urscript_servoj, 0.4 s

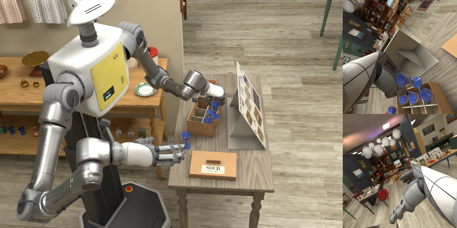R joints 15 57 22 116 -89 62 -127, 530 -292 1410, 22 88 -43, 98 -17 14, 104, tips 9 -10 133, 25 112 135, 7 113 135, -11 113 131. L joints -2 28 -21 130 -15 -104 39, 438 378 1013, -14 30 -94, -91 -41 0, 23, tips 14 -22 134, 16 -75 135, 7 -48 68, -11 -46 61. Torso joints 918. Base. Camera 948 -977 2238, -37 65 -66, 89 45 -6
servoj([0.2582, 1.0010, 0.3911, 2.0161, -1.5489, 1.0877, -2.2188]) # right
rq_move(0) # right
set_thumb([0.009, -0.010, 0.133]) # right
set_index([0.025, 0.112, 0.135]) # right
set_middle([0.007, 0.113, 0.135]) # right
set_ring([-0.011, 0.113, 0.131]) # right
servoj([-0.0402, 0.4866, -0.3688, 2.2696, -0.2589, -1.8235, 0.6799]) # left
rq_move(197) # left
set_thumb([0.014, -0.022, 0.134]) # left
set_index([0.016, -0.075, 0.135]) # left
set_middle([0.007, -0.048, 0.068]) # left
set_ring([-0.011, -0.046, 0.061]) # left
set_torso([0.918])
set_base([0.000, 0.000, 0.0000])

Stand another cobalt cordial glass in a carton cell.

servoj([-0.1500, 0.4994, -0.1683, 2.2505, -0.2575, -1.8464, 0.7678]) # left
rq_move(235) # left
set_thumb([0.014, -0.037, 0.131]) # left
set_index([0.018, -0.060, 0.132]) # left
set_ring([-0.011, -0.046, 0.060]) # left
set_base([0.000, 0.000, 0.0001])
